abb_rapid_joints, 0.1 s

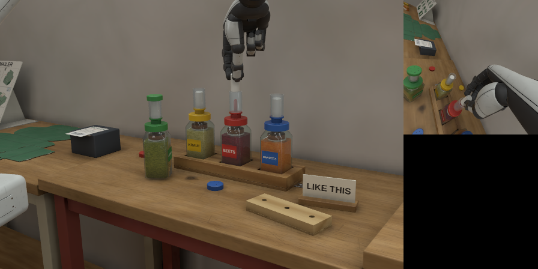R joints 55 36 64 16 87 -110, 567 -456 263, 5 4 -100, 94 34 6, 8, tips 21 53 175, 34 84 178, 8 81 177, -14 61 80, -31 59 72. Torso joints 518. Base. Camera -568 -695 393, 93 27 -24, 27 -96 -3
MoveAbsJ [54.7,36.0,64.2,15.6,87.2,-109.6], vmax, fine, tool0;
g_MoveTo 8.1;
Set_thumb [20.9,52.8,175.4];
Set_index [33.9,83.5,177.9];
Set_middle [7.9,80.8,176.7];
Set_ring [-14.1,60.9,79.8];
Set_little [-31.0,59.2,72.4];
Set_torso [517.5];
Set_base [0.0,0.0,0.0];

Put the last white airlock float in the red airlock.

MoveAbsJ [54.7,36.2,64.8,16.1,86.4,-109.8], vmax, fine, tool0;
g_MoveTo 0.0;
Set_thumb [22.9,78.8,165.3];
Set_index [30.3,66.4,171.7];
Set_middle [7.8,69.9,171.7];
Set_ring [-14.3,61.3,79.5];
Set_little [-30.3,58.8,72.1];
Set_base [-0.1,0.0,0.0];
